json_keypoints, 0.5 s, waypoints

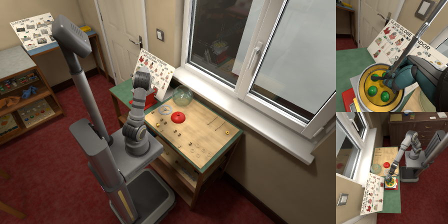R 404 392 1000, -16 30 -94, 89 45 0, 12, tips 14 24 104, 21 50 106, 5 49 105. Base. Camera -232 -569 1920, 46 49 -74, 73 -68 0
{"arm": {"points": [423.3, 355.3, 1113.0, 390.0, 384.4, 1000.3, 418.8, 399.0, 1000.2], "thumb": [13.7, 24.4, 104.3], "index": [20.7, 49.8, 105.8], "middle": [4.7, 48.7, 105.4]}, "base": [0.0, 0.0, 0.000]}

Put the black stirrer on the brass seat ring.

{"arm": {"points": [422.4, 354.2, 1091.7, 394.6, 386.1, 978.9, 412.5, 395.1, 978.9], "thumb": [14.9, 33.3, 102.5], "index": [18.1, 41.5, 102.8], "middle": [5.0, 44.6, 103.6]}, "base": [0.3, -0.4, 0.000]}
